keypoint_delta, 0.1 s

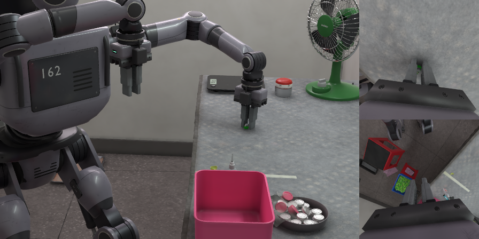R -115 502 1429, 0 100 0, 75 0 66, 17. L 231 740 1784, -3 100 -4, 82 0 -57, 16. Camera 754, 1 38 93, 100 -1 0

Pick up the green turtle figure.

R500500500500500500500500500 L500500500496500503504500497
